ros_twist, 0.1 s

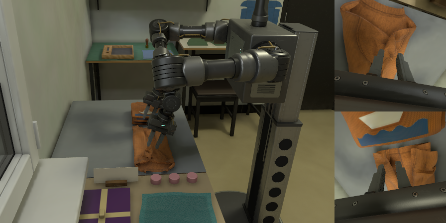R 502 -96 73, 37 3 -93, -93 -6 -37, 23. L 478 169 80, 35 3 -94, 94 6 35, 27. Base. Camera 496 1294 770, -6 -90 -43, -100 5 3

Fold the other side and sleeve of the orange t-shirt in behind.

right_twist: {linear: {x: 0.000, y: 0.000, z: 0.000}, angular: {x: 0.00, y: 0.00, z: 0.00}}
right_gripper: {position: 0.023}
left_twist: {linear: {x: 0.002, y: -0.005, z: 0.000}, angular: {x: -0.05, y: 0.04, z: 0.08}}
left_gripper: {position: 0.027}
cmd_vel: {linear: {x: 0.000, y: 0.000}, angular: {z: 0.00}}
